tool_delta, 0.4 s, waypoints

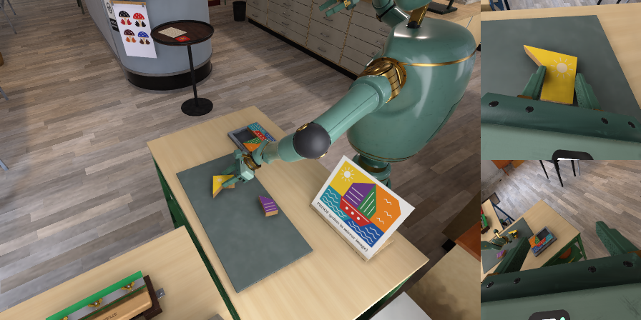R 353 369 1275, -87 50 -6, 0 12 99, 110. L -65 811 730, -76 64 -4, -6 -1 100, 48. Base. Camera 849, -1 70 72, 100 1 0

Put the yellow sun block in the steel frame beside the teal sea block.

R500500500 L521504480501500499493 B500500500
